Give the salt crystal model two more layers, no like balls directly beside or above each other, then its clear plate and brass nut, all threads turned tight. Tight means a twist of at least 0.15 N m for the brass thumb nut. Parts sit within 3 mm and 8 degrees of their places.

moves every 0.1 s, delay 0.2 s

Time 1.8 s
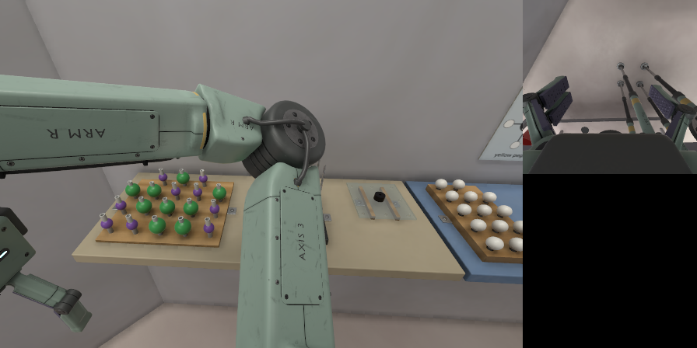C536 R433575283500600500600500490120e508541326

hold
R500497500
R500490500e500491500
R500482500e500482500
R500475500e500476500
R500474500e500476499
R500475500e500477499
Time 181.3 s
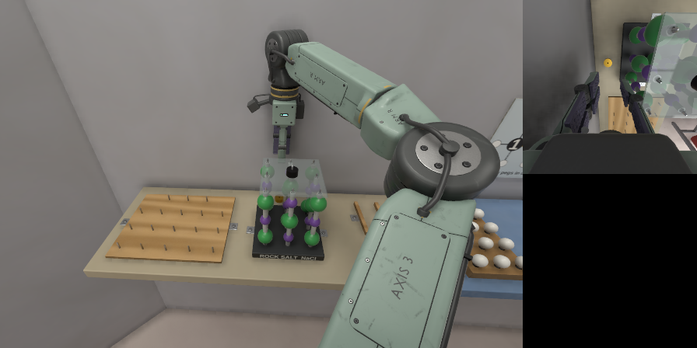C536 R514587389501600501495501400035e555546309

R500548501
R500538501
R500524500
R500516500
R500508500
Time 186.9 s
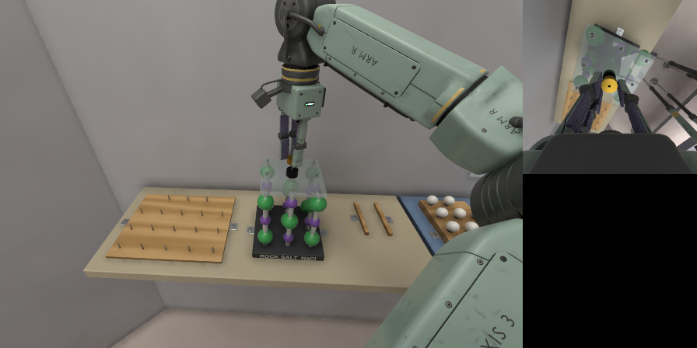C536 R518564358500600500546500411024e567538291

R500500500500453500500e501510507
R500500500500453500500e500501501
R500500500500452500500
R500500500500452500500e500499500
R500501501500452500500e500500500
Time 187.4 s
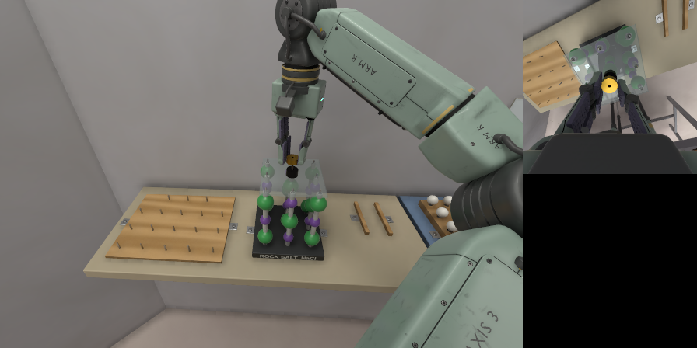C536 R518564358500600500597500475024e568543294

R500499500500455499500
R500500500500471500500
hold
hold
R500499499500500500500
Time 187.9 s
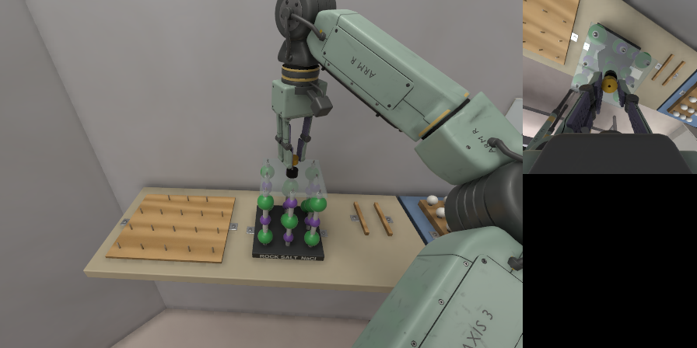C536 R518565358500600500591500542024e568545295

hold
R500500500
hold
R501504501
R502508501
R502510501
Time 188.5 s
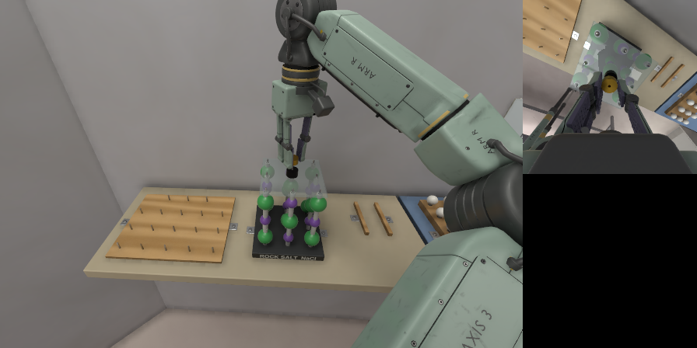C536 R518565358500600500591500542024e568545295

R501509500
R500507500
R500505500
hold
hold
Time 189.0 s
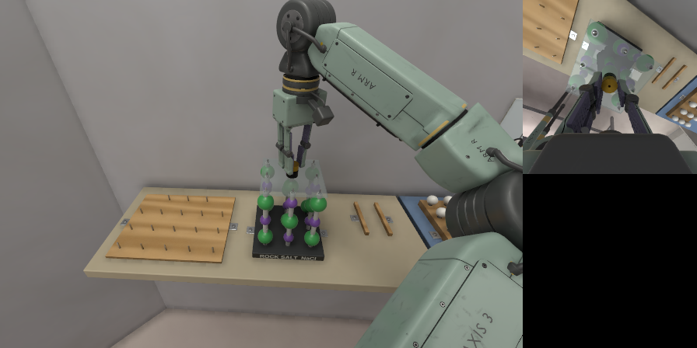C536 R518569359500600500591500542024e570547295

hold
R500503501500523500500
R500503501500546500500
R500503501500558500500e498480487
R501503501500559500500
R501503501500561500500
R501503501500559500500e497486491
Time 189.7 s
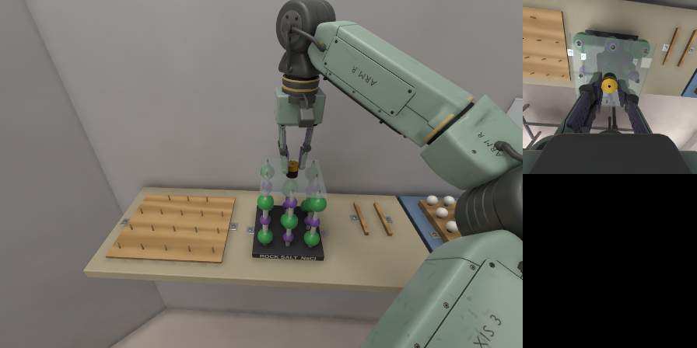C536 R518569359500600500598500482024e569540291

R501503501500559500500e498491494
R501503501500559500500e499496498
R501503501500560500500e499497498
R502503501500560500500e501501500
R502503501500560500500e500499499
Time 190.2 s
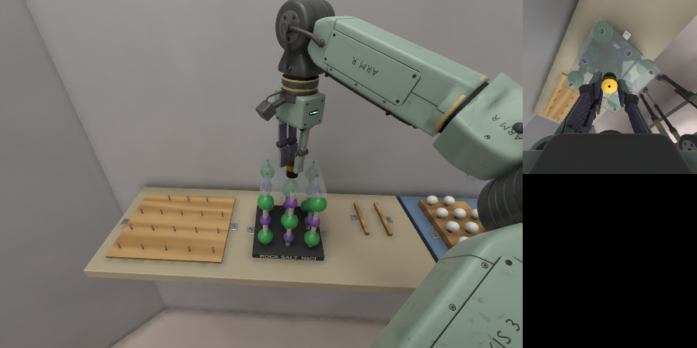C536 R518569359500600500535500406024e567536288

R502503501500560500500e501501500
R502503501500560500500e502505502
R502503501500559500500e501501500
R502503500500560500500e500499499
R502503500500560499500e501503501
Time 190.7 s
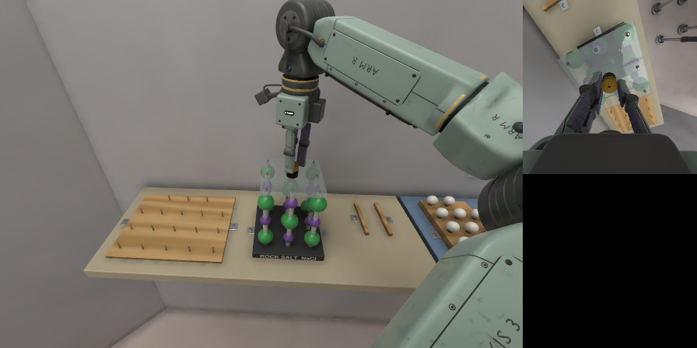C536 R518569359500600500436500423024e568536288

R502503500499559500500e501502501
R502503500499560500500e501503501
R502503500499560500500e501500499
R502503500499560500500e501501500
R502503499500560499500e501501500
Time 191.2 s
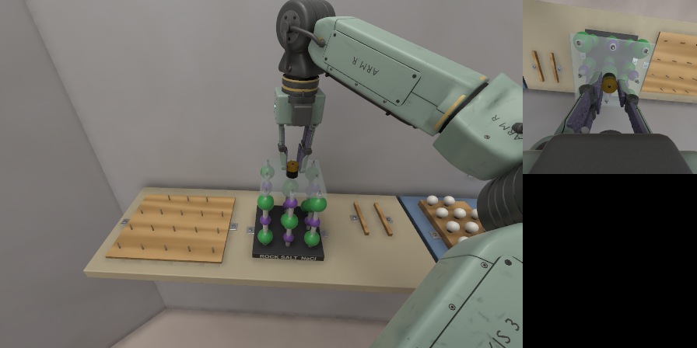C536 R518569359499600500401499516024e568536288

R502503499500561499500e501500499
R502503499499560500500e501502500
R501503499499560500500e500500499
R501503499499560500500e501502500
R501503499499561500500
